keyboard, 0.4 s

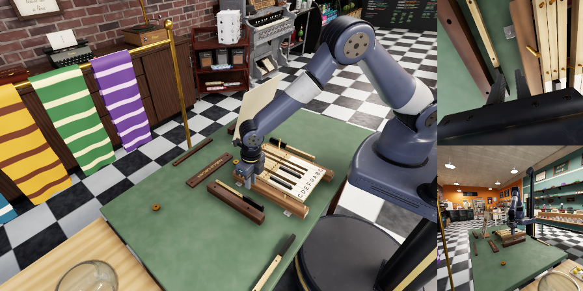R 75 639 586, 1 100 0, 66 0 75, 21. Base. Camera 712, -4 61 79, 100 6 0

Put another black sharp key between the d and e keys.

> a14 f10 s21
